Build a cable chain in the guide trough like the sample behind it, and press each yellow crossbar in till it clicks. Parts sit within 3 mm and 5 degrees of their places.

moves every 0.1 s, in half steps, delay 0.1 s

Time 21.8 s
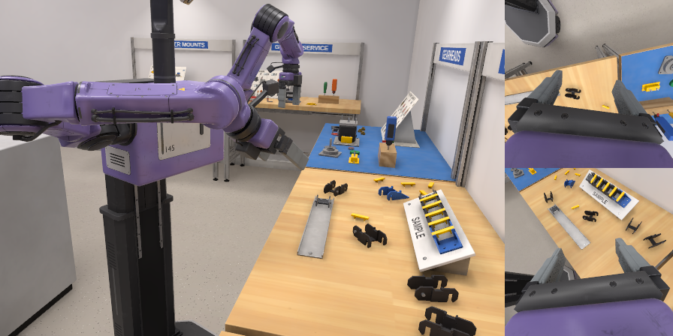C518 R515562450560561552568495427094e398531414 L534564652500600500561500579094e510489574

hold
B500500502
B500500508
B500500516
B500500525
L499500502 B500500533
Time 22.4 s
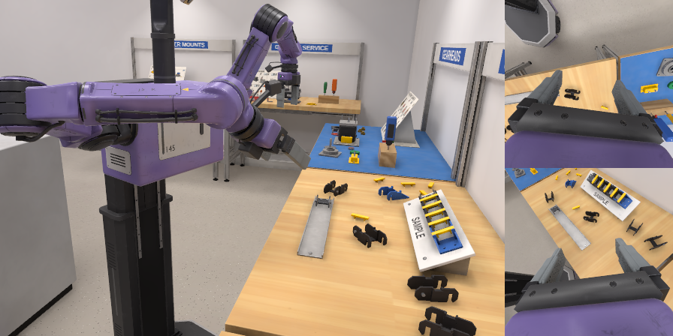C518 R517562452558561554570495429094e403531413 L531564655500600500559500581094e508489577

B500500541
R501500502 L499500502 B500500548
R501500502 B500500554
B500500561
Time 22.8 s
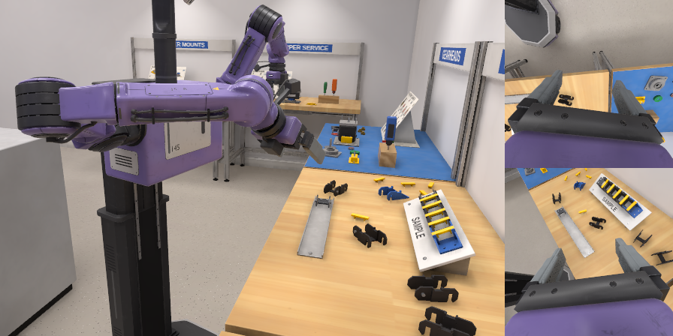C518 R527562464551561560578495438094e420531412 L516564667500600500549500587094e503489588

L499500502 B500500567
R501500502 B500500573
B500500577
R501498502 L498500501 B500500581
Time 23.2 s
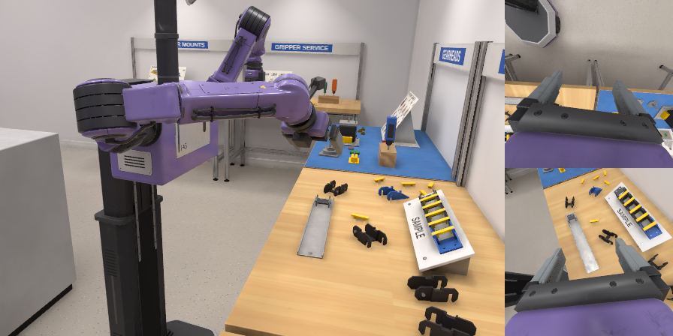C518 R541562486539561569589495455094e447531413 L491564682500600500531500595094e492489603

B500500583
B500500586
B500500588
L498500501 B500500589
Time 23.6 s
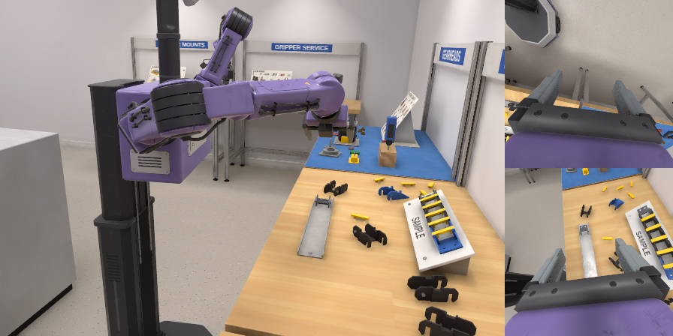C518 R551562515521561576597495477094e477531423 L456564694500600500508500600094e476489618

R499500502 B500500589
B500500589
B500500587
B500500585
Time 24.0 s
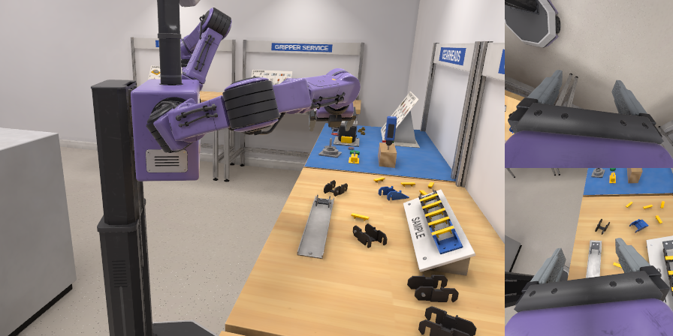C518 R554562544504561579600495499094e499531435 L421564697500600500486500599094e461489626

R499500498 B500500581
B500500578
B500500573
B500500568
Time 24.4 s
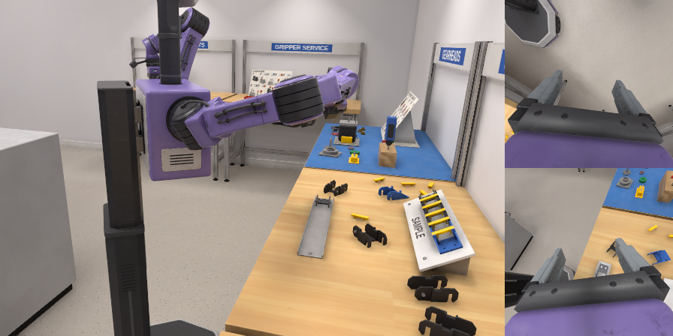C518 R549562577484561577597495525094e527531460 L382564691500600500461500592094e436489633

L502500499 B500500562
R501500498 B500500555
B500500549
B500500541
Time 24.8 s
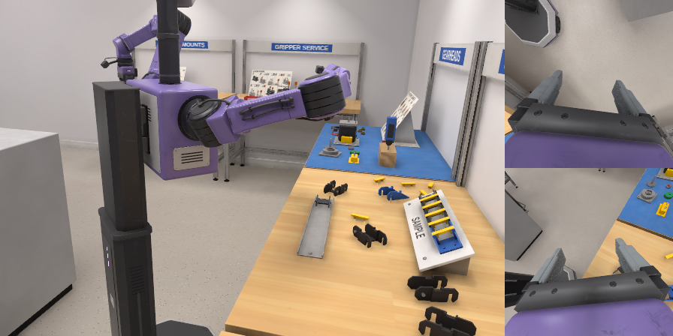C518 R541562598471561573591495541094e539531478 L357564682500600500446500584094e421489633

B500500534
L502500499 B500500525
R501500498 B500500518
L504500501 B500500509
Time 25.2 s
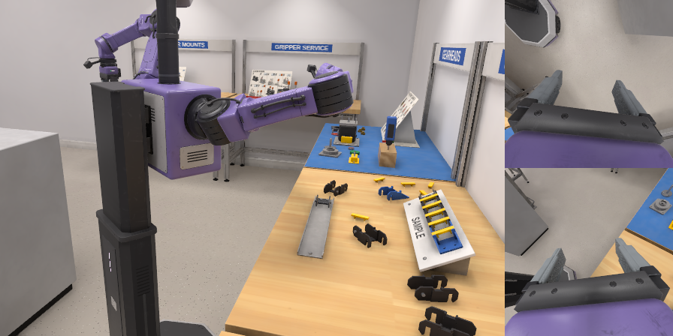C518 R536562608464561570587495549094e543531487 L345564675500600500438500579094e414489633

B504500503
R501500498 B515500500
B530500499
B545500499
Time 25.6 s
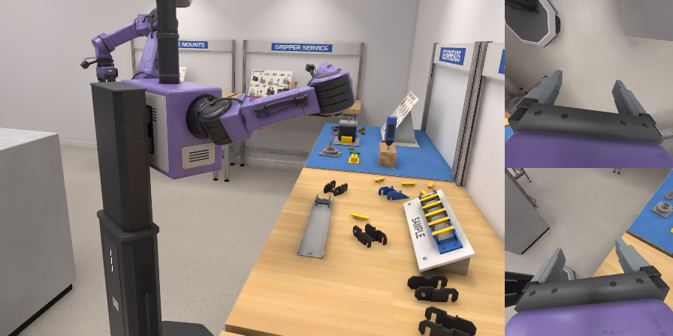C518 R536561610464561570587494550094e545531489 L345564675500600500437500578094e415489634

B555500500
B561500500
B562500500
B560500500
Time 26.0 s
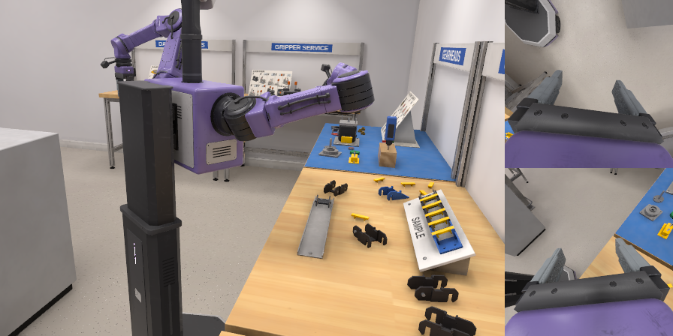C518 R556562626463561570587495550094e567531505 L365564691500600500437500578094e437489651

B552500501
B541500500
B526500500
B512500499
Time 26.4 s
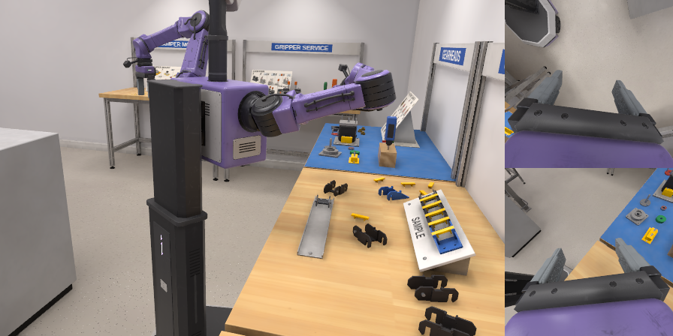C518 R572562638463561570587495550094e580531517 L381564704500600499437500578094e450489662

B502500494
B499500485
B499500473
R506502500 L505498503 B500500462
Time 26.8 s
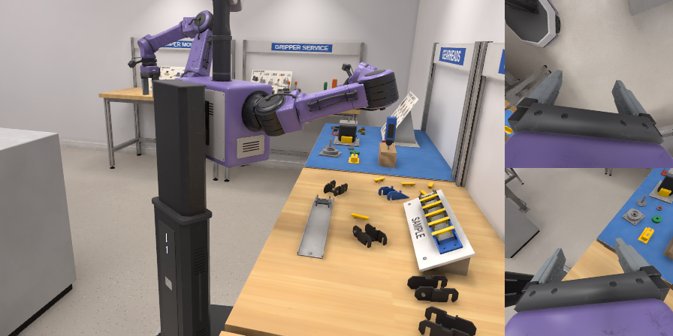C518 R573561635465561571588494548094e578531513 L383564706500600500439500580094e454489663

L507498504 B500500451
R503500497 L504498501 B500500442
B500500435
B500500428
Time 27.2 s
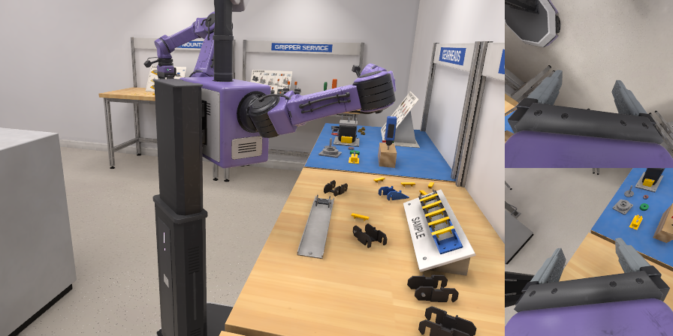C518 R582562622474561575593495537094e571531500 L401564715500600500449500586094e464489663

L502500499 B500500423
R502500499 B500500418
B500500416
B500500415
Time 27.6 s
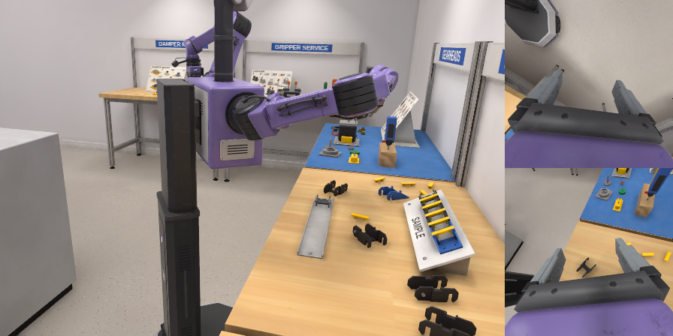C518 R590562591493561579599495513094e547531473 L438564725500600500472500596094e489489659

B500500415
R499500498 B500500417
B500500420
B500500426
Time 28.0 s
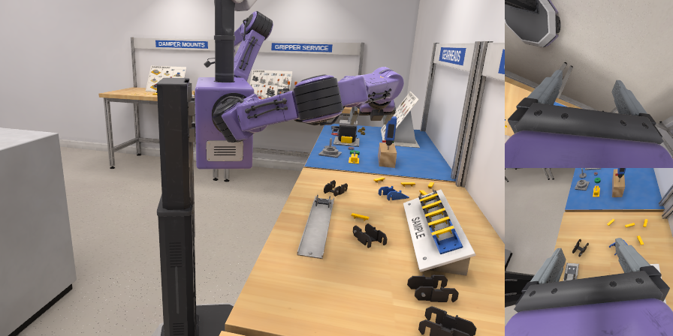C518 R590562560512561578599495489094e521531455 L474564726500600500495500600094e508489650

B500500432
B500500440
R499498502 B500500448
L498500501 B500500457
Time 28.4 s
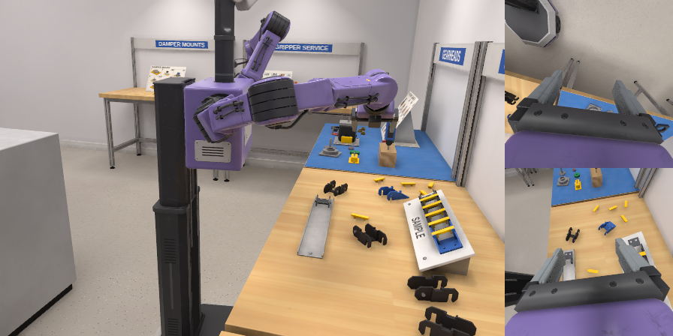C518 R586562536526561575596495471094e500531447 L503564721500600500514500599094e521489641

B500500467
R501500504 L497500503 B500500479
B500500490
R501500504 L497500503
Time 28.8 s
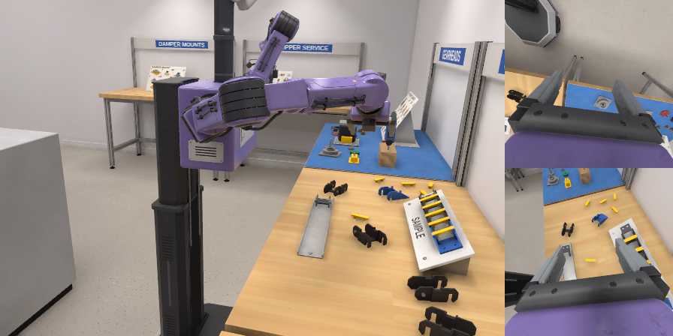C518 R582562526532561572593495463094e491531444 L515564717500600500522500597094e526489636

hold
hold
hold
hold
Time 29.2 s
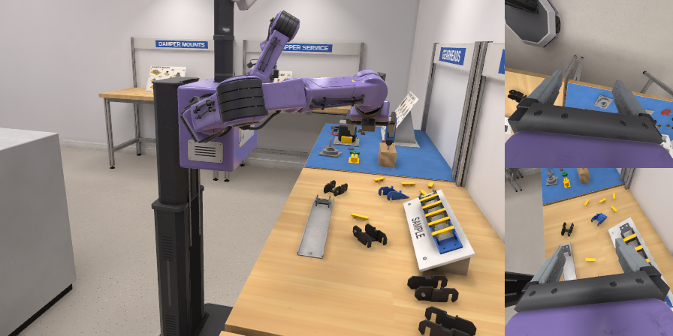C518 R582562526533561572593495463094e491531445 L515564717500600500523500597094e525489636

R505510482501508502481
R511520459499516502500
R519538428497528505500
R524550404498538507500
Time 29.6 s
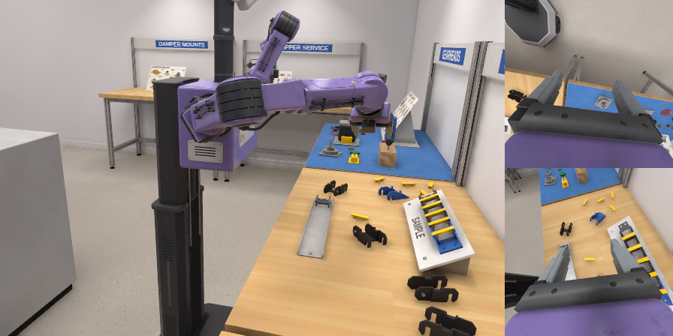C518 R583563523535562570591496458075e489532443 L515564717500600500523500597094e525489636

R528560388498544507500
R528566382498548509500
R530570379496548509500
R530572379496548509500
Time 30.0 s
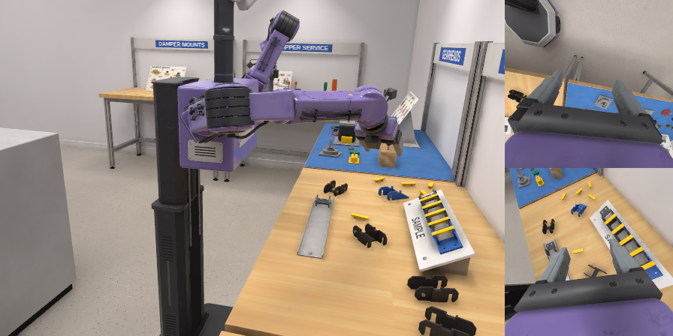C518 R588573505548564560578499438075e483536440 L515564717500600500523500597094e525489637

R530574379496548507500
R528576380496548507500
R526580380496548507500
R524582383496546509500
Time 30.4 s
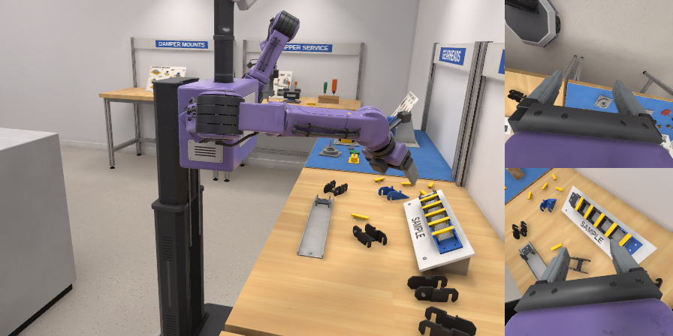C518 R593583488558567546562501421075e481538439 L515564717500600500523500597094e525489637

R525586385496546509500
R525588385496544509500
R524590387496544507500
R522592390496544507500
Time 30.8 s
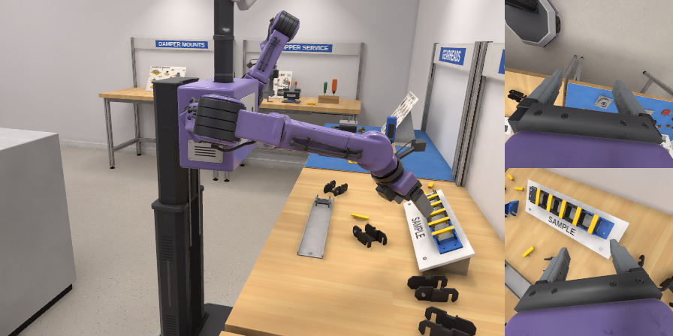C518 R597597469564571529540502408075e481540439 L515564717500600500523500597094e525489636

R521594392496544507500
R520594396496542507500
R516582412495534506500
R514566432497526503500
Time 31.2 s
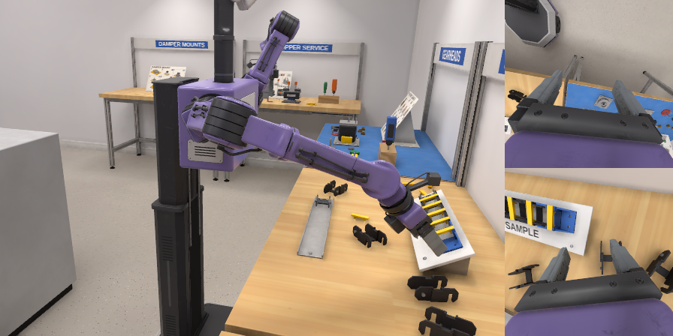C518 R601612451566574512516502401075e486541440 L515564717500600500523500597094e525489636

R508542456497518503500
R505524474
hold
hold
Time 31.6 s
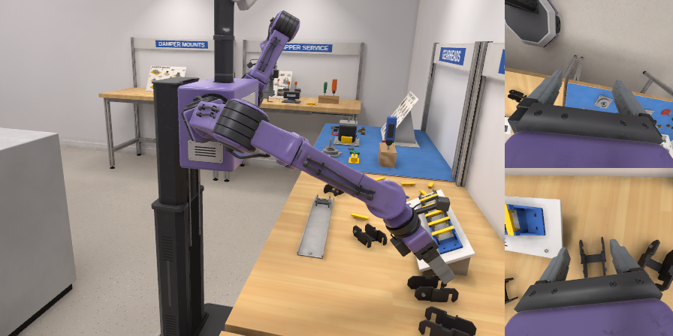C518 R603621442566575503504500400075e491543442 L515564717500600500523500597094e525489636

hold
R498524499500504500500
R496548499500508500500
R496560499e526508509
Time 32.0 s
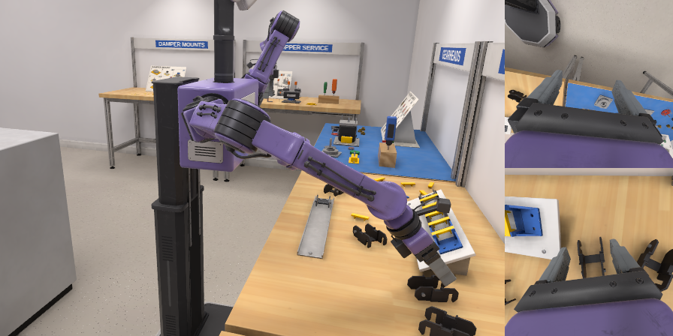C518 R603623442565576502503500400075e493543442 L515564717500600500523500597094e525489636

R498552499
R499532498
hold
hold
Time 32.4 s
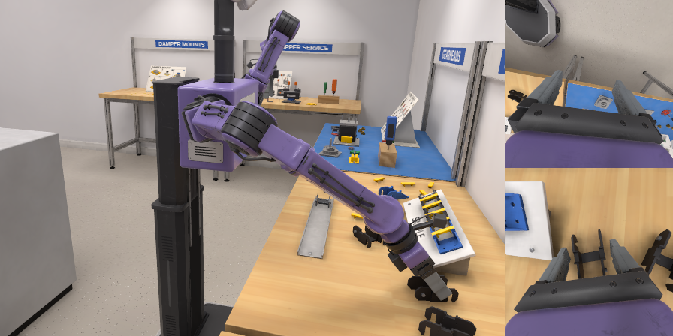C518 R603630442565576500500500400075e495544443 L515564717500600500523500597094e525489636

R498500501500500500460
R500500500500500500460
R500500500500500500460
R500502500500500500490
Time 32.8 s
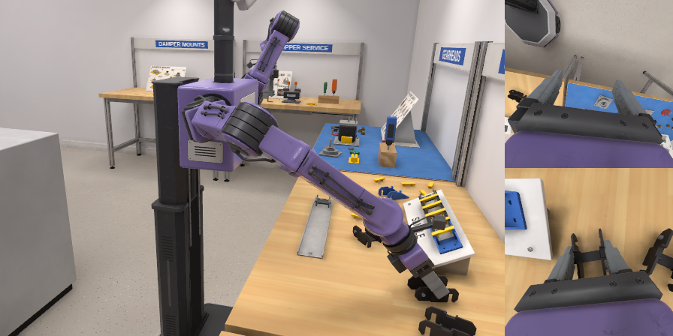C518 R602631442566576500500500400055e495545443 L515564717500600500523500597094e525489636

R500500500500500500490
R500500500500500500490
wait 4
R500480500
R499456504
R493422521500494500500
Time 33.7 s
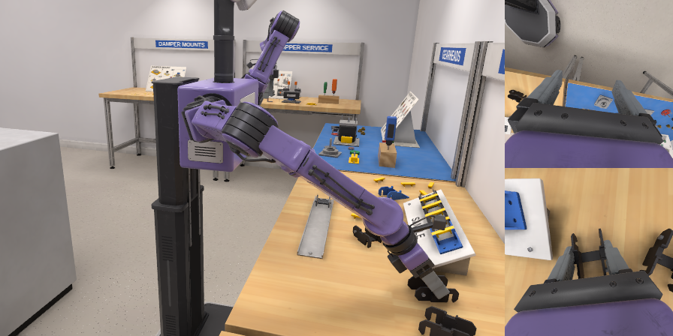C518 R603630441566576500500500400055e495544443 L515564717500600500523500597094e525489636

R487404543500486500500
R476412576500476500500
R465434604500468500500
R459464624500462500500
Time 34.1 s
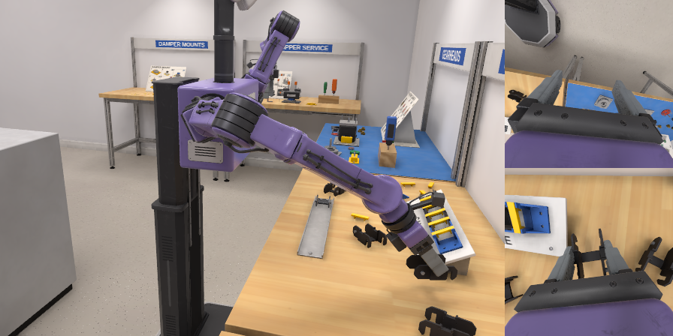C518 R601617447566575504506500400055e489539441 L515564717500600500523500597094e525489636

R456482636502458499500
R455494640502456499500
R451498641502456499500
R451500639500456500500
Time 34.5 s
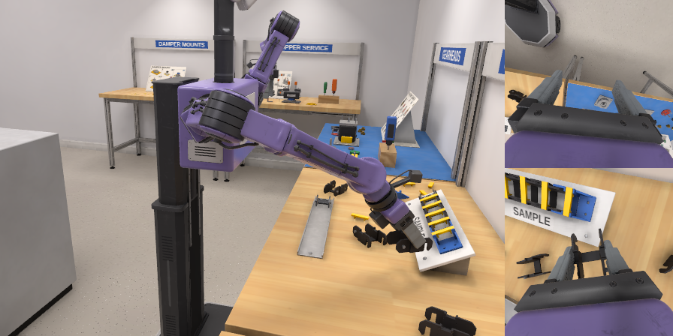C518 R594613467563575517527500404055e484538440 L515564717500600500523500597094e525489636

R451500639500456500500
R451500639501454502500
R451500639502456501500
R451500639502456501500
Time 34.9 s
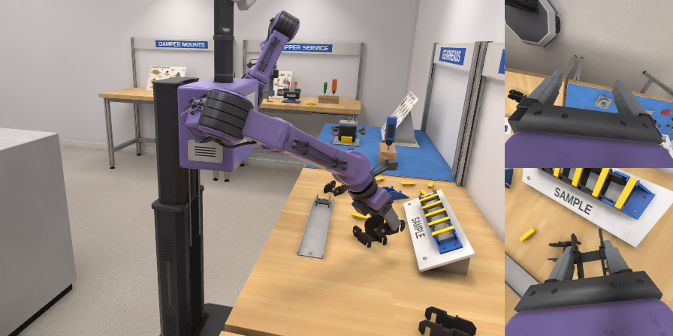C518 R586613489557575532549499413055e484537440 L515564717500600500523500597094e525489636

R448500638502456499500
R448500638500456500500
R448500636500456500500
R450500635500456500500
